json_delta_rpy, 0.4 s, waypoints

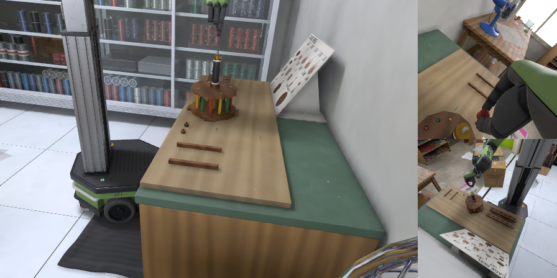R 398 -489 1040, 1 -6 -100, -19 -98 5, 4, tips 15 33 124, 16 59 126, 7 45 63, -10 43 56. Base. Camera 160 -1441 1169, 21 85 -48, 98 -20 7

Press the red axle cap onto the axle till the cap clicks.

{"arm": {"position": {"x": 2.1, "y": 1.6, "z": -27.8}, "rotation": {"roll": 0.9, "pitch": -0.1, "yaw": 4.7}, "grip": 0.00, "thumb": {"thumb_x": 0.9, "thumb_y": 9.3, "thumb_z": -2.7}, "index": {"index_x": 1.1, "index_y": -7.6, "index_z": -2.2}, "middle": {"middle_x": 0.0, "middle_y": 0.0, "middle_z": -0.2}, "ring": {"ring_x": 0.0, "ring_y": -0.8, "ring_z": 0.5}}}
